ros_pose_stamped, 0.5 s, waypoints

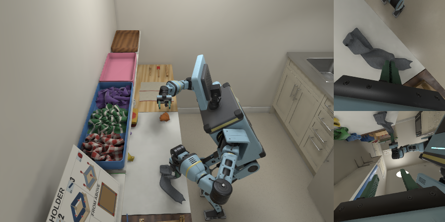R 450 -164 271, 1 100 1, -100 1 0, 60. L 390 317 113, -1 -1 -100, -53 85 0, 3. Base. Camera 518 1239 1348, -5 -78 -62, -100 5 2
right_pose: {position: {x: 0.4500, y: -0.1644, z: 0.2706}, orientation: {x: -0.495, y: 0.500, z: 0.501, w: 0.503}}
right_gripper: {position: 0.0603}
left_pose: {position: {x: 0.3904, y: 0.3165, z: 0.1132}, orientation: {x: 0.275, y: -0.961, z: 0.002, w: 0.007}}
left_gripper: {position: 0.0034}
base: {forward: 0.0000, left: 0.0000, turn_left: 0.000}

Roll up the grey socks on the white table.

right_gripper: {position: 0.0598}
left_pose: {position: {x: 0.4040, y: 0.2964, z: 0.1717}, orientation: {x: 0.278, y: -0.960, z: 0.000, w: 0.007}}
left_gripper: {position: 0.0051}
base: {forward: 0.0001, left: -0.0006, turn_left: -0.001}
